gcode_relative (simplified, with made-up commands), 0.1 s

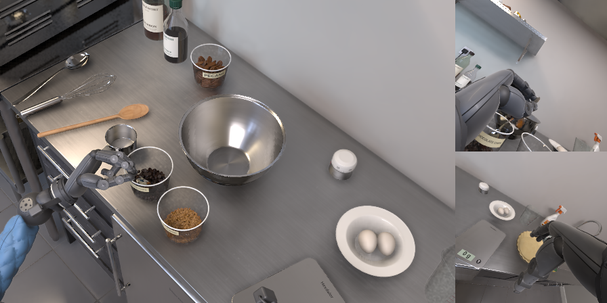R 519 6 1207, 0 0 -100, 100 0 0, 96, tips 17 -13 122, 29 106 123, 6 107 125, -18 107 121. L 386 516 1087, 80 -60 6, -47 -68 -56, 0, tips 17 -40 122, 24 -54 124, 6 -52 124, -14 -43 56. Camera 219 -103 1967, 34 52 -78, 88 -46 8

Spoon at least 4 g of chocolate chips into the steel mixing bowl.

T2 G91 G1 X0.5 Y0.6 Z-6.1 A-0.4 B0.2 C0.0 S0.0
